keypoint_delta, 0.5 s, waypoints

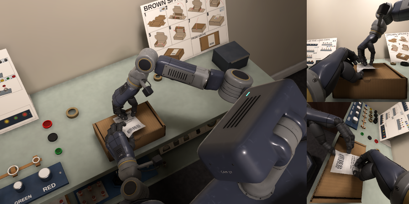R -108 875 689, 15 99 -5, -96 13 -25, 12, tips 15 33 124, 22 60 125, 4 59 124, -13 61 122, -27 63 109. L -111 863 610, 7 51 86, 59 67 -45, 30, tips 15 -22 123, 21 -68 125, 3 -67 125, -12 -65 121, -28 -68 109. Base. Camera 1758, -2 76 65, 100 2 0

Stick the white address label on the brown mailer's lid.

R500505501508499501496501497t500500500i500504501m499509504r500500500l500500500 L501499499498498501503504497t500497501i500500500m499499500r499497500l501498499 B500500500
